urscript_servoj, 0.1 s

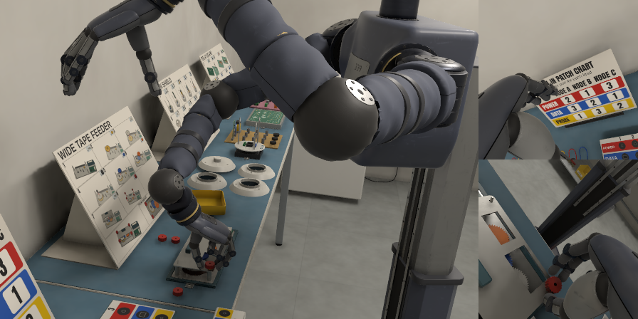R joints 64 6 -100 69 100 -90 -125, 382 -6 51, 0 0 -100, -99 -15 0, 23, tips 15 28 124, 24 66 125, 6 65 125, -10 43 56, -22 42 51. L joints 92 51 -58 103 70 -98 44, 560 254 502, 0 0 -100, -100 0 0, 96, tips 15 12 123, 21 -106 124, 4 -106 125, -13 -107 122, -28 -104 102. Torso joints 862. Base. Camera 475 1068 699, -12 -93 -35, -99 10 7
servoj([1.1106, 0.1006, -1.7530, 1.2047, 1.7493, -1.5661, -2.1811]) # right
rq_move(194) # right
set_thumb([0.015, 0.028, 0.124]) # right
set_index([0.024, 0.066, 0.125]) # right
set_middle([0.006, 0.065, 0.125]) # right
set_ring([-0.010, 0.043, 0.056]) # right
set_little([-0.022, 0.042, 0.051]) # right
servoj([1.5992, 0.8896, -1.0066, 1.7971, 1.2178, -1.7081, 0.7749]) # left
rq_move(0) # left
set_thumb([0.015, 0.012, 0.123]) # left
set_index([0.021, -0.106, 0.124]) # left
set_middle([0.004, -0.106, 0.125]) # left
set_ring([-0.013, -0.107, 0.122]) # left
set_little([-0.028, -0.104, 0.102]) # left
set_torso([0.862])
set_base([0.000, 0.000, 0.0000])

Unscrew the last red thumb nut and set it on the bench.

servoj([1.0753, 0.2412, -1.6836, 1.3115, 1.7989, -1.3675, -1.8587]) # right
rq_move(192) # right
set_thumb([0.015, 0.027, 0.124]) # right
set_index([0.024, 0.067, 0.125]) # right
set_middle([0.006, 0.066, 0.125]) # right
set_ring([-0.010, 0.041, 0.061]) # right
set_little([-0.021, 0.040, 0.055]) # right
servoj([1.6015, 0.8880, -1.0065, 1.7964, 1.2183, -1.7104, 0.7752]) # left
